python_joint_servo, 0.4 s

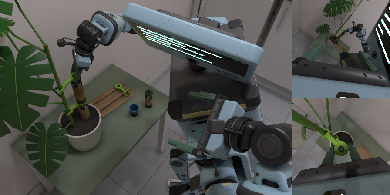R joints 105 33 -64 103 -110 94 42, 564 -119 444, 40 17 -90, 39 -92 0, 43. L joints 91 100 29 135 -35 83 63, 157 256 724, 71 -52 -47, -34 -84 41, 110. Torso joints 432. Base. Camera 224 615 1226, 4 -64 -77, -100 -8 2
right.servo_j([1.840, 0.568, -1.118, 1.801, -1.925, 1.635, 0.729])
right.gripper.move(0.043)
left.servo_j([1.584, 1.750, 0.501, 2.353, -0.609, 1.452, 1.107])
left.gripper.move(0.110)
torso.move(0.432)
base.move(0.000, 0.000, 0.000)

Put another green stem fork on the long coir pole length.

right.servo_j([1.827, 0.571, -1.124, 1.802, -1.937, 1.622, 0.727])
right.gripper.move(0.038)
left.servo_j([1.583, 1.749, 0.500, 2.353, -0.611, 1.451, 1.106])
